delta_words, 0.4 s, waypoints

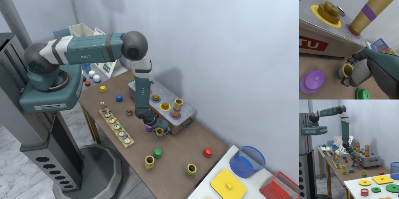R 111 848 549, 0 100 0, 100 0 1, 40, tips 15 17 124, 24 73 126, 6 73 125. Camera 900, 4 72 69, 100 -6 0

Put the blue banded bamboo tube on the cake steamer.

R up 4 tipaway 0 close 17t501514498i499492499m500494499
